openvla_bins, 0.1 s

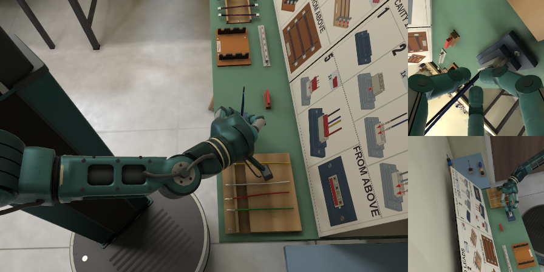R 84 -34 665, 27 -37 89, -90 23 37, 14, tips 0 -16 153, 12 7 152, -14 8 153. Base. Camera 1409, -5 -47 -88

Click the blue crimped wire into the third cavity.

128 128 128 131 123 133 29 128 128 128 128 128 128 128 128 128 128 128 128
